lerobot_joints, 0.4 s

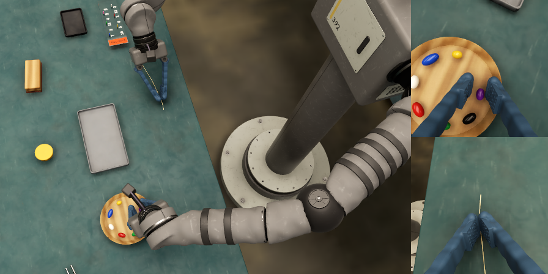R joints 61 43 -75 84 -93 73 -88, 555 -122 21, -6 65 -76, 100 10 1, 0. L joints 83 27 -108 48 -71 67 -86, 711 188 22, 11 -46 -88, -97 -24 0, 18. Camera 752 478 1203, -22 -34 -92, -94 33 10
{"right_j1.pos": 61.5, "right_j2.pos": 43.0, "right_j3.pos": -75.5, "right_j4.pos": 83.8, "right_j5.pos": -93.2, "right_j6.pos": 73.5, "right_j7.pos": -88.4, "right_grip.pos": 0, "left_j1.pos": 83.4, "left_j2.pos": 27.1, "left_j3.pos": -107.8, "left_j4.pos": 48.0, "left_j5.pos": -71.1, "left_j6.pos": 67.2, "left_j7.pos": -86.4, "left_grip.pos": 14}

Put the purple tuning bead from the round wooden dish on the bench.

{"right_j1.pos": 61.5, "right_j2.pos": 43.0, "right_j3.pos": -75.5, "right_j4.pos": 83.8, "right_j5.pos": -93.2, "right_j6.pos": 73.5, "right_j7.pos": -88.4, "right_grip.pos": 0, "left_j1.pos": 83.3, "left_j2.pos": 27.0, "left_j3.pos": -107.8, "left_j4.pos": 47.9, "left_j5.pos": -71.1, "left_j6.pos": 67.2, "left_j7.pos": -86.4, "left_grip.pos": 5}
